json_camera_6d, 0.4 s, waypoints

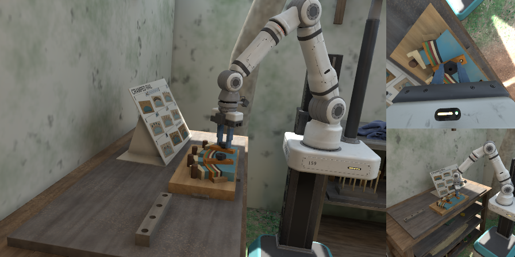R 111 53 1194, -7 97 25, 70 23 -68, 30. Base. Camera 457, 7 -97 -25
{"arm": {"position": [0.111, 0.053, 1.194], "rotation": [0.715, -0.126, 0.688, 0.696, 0.228, -0.681], "gripper": 0.030}, "base": [0.000, 0.000, 0.000]}

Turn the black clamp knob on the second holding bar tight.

{"arm": {"position": [0.111, 0.053, 1.194], "rotation": [0.714, -0.127, 0.689, 0.697, 0.228, -0.680], "gripper": 0.043}, "base": [0.000, 0.000, 0.000]}
